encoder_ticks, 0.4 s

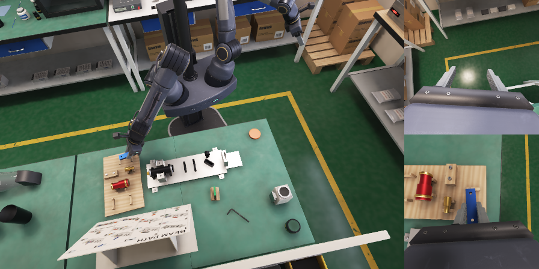R joints -34 48 -84 123 10 18 55, 305 -483 62, -7 -54 -84, -99 11 1, 23. L joints 24 -28 -17 117 -45 50 31, 204 539 255, 21 50 -84, 87 -50 -8, 74. Torso joints 498. Base. Camera 909 -311 1049, -47 17 -87, 44 90 -6
1665,2593,1087,3452,2160,2250,2674,23,2320,1727,1852,3384,1540,2614,2403,74,498,0,0,2048

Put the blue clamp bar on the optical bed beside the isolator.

1421,2486,1009,3516,2078,2311,2572,0,2320,1727,1851,3384,1540,2614,2402,74,498,0,0,2048
